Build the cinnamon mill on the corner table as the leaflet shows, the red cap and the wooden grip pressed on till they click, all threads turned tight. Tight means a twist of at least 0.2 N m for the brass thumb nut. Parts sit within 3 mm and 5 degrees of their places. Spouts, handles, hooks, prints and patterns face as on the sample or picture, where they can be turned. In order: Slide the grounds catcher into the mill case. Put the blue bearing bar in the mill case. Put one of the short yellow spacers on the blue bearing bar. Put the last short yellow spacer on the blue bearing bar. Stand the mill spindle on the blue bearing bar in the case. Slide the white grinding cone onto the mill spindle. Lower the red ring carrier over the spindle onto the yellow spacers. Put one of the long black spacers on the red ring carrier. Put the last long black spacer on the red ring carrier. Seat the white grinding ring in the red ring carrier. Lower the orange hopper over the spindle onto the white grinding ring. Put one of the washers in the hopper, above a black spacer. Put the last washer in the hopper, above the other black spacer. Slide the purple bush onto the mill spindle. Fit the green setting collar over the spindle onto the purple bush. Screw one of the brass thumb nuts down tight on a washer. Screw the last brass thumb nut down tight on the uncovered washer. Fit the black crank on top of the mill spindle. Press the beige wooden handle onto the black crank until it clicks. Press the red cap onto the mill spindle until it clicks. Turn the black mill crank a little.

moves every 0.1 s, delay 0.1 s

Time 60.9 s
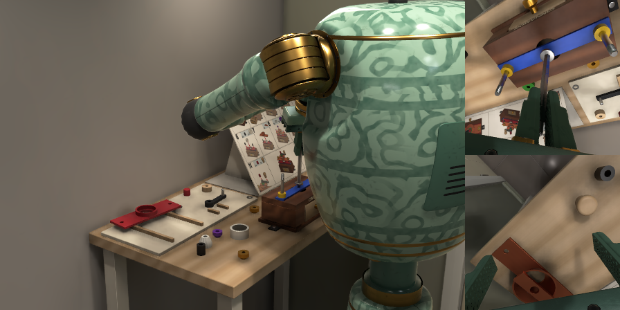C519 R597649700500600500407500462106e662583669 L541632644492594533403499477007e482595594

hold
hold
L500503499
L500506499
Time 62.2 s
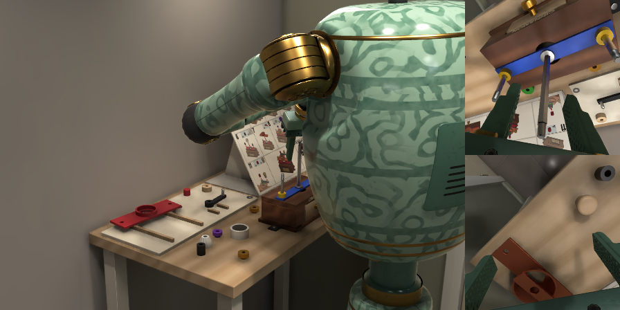C519 R597649700500600500407500462106e662583669 L541635644492594533403499477049e482597593

hold
L500498500
L500491500
L500482499e499490506
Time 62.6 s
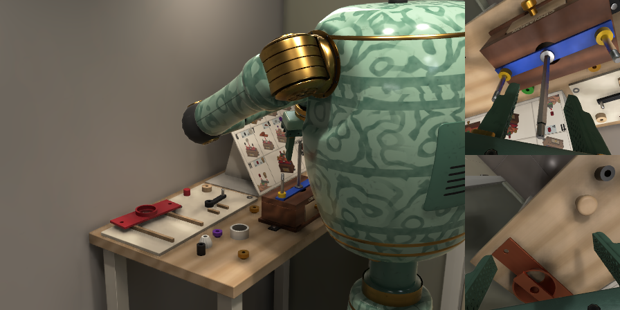C519 R597649700500600500407500462106e662583669 L541635644492594533403499477050e482597593

L501470495498500499500
L499463489496500499500
L487479476492500499500
L474500464488500497500e472493479
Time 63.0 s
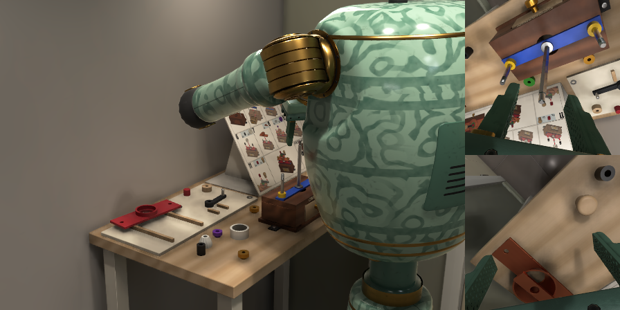C519 R597649700500600500407500462106e662583669 L541623642493595531403500477050e480587597

L467515462487500496500e471508466
L464523465486500497500e473513460
L464526468486500497500e477514458
L464528469486500497500e480513458
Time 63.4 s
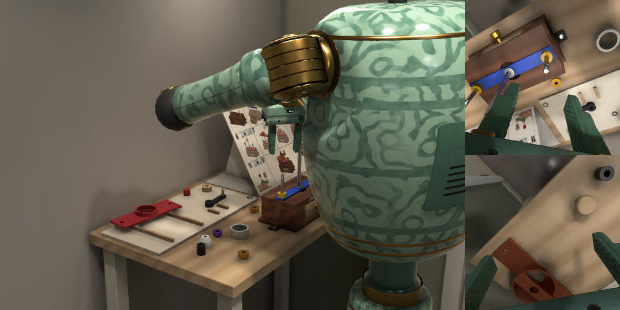C519 R597649700500600500407500462106e662583669 L527627627497599513403500478050e468588584

L464528470487500497500e483510459
L464528470487499497500e487507461
L464527471487499497500e490505464
L464527471487500497500e492504467
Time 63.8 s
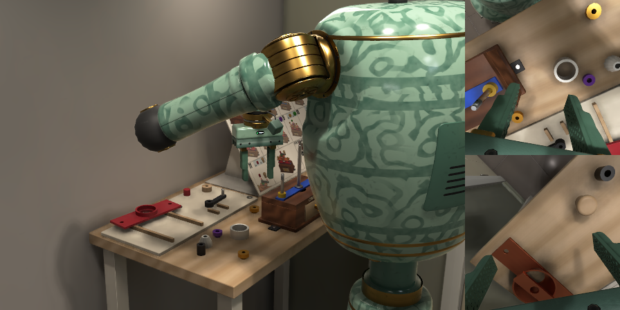C519 R597649700500600500407500462106e662583669 L511640614502600493403500477050e460593566

L463527473487500498500e495503472
L463528475487500498500e497503477
L463528479487500497500e499504484
L466527484488500497500
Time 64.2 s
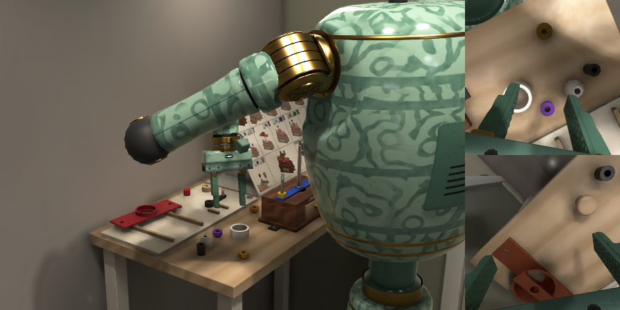C519 R597649700500600500407500462106e662583669 L495652602507596473403500477050e457595552

L475521492492500498500
L484513499495500500500
L493506502
hold
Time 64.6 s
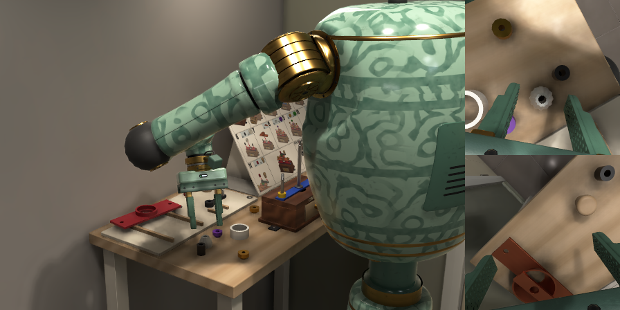C519 R597649700500600500407500462106e662583669 L483662598510591460403501477050e458597551

hold
L500499499500500500500
hold
hold
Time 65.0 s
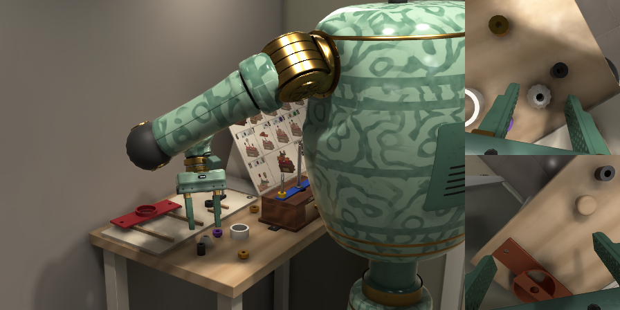C519 R597649700500600500407500462106e662583669 L483662598510591459403500477050e458597552

L501502500500498500500
L501505499500494500500
L501508499500491500500
L501511499500490500500
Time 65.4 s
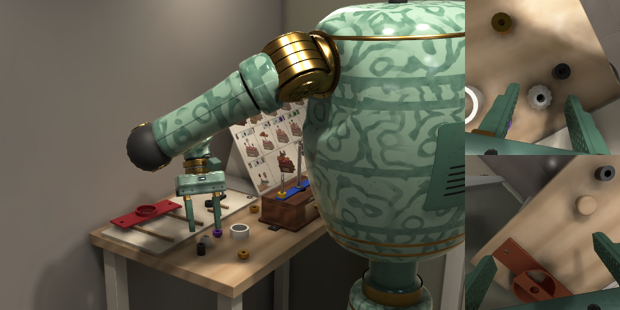C519 R597649700500600500407500462106e662583669 L483664598512591460404500471050e458597551

L501513499500493500500
L500513499
L500513500
L501512500
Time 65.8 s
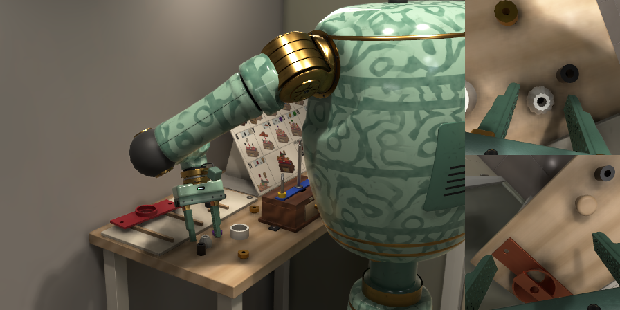C519 R597649700500600500407500462106e662583669 L483670598516590460407500464050e460600551

L501507500
hold
hold
L500499499500499500460
L500500499500499500460
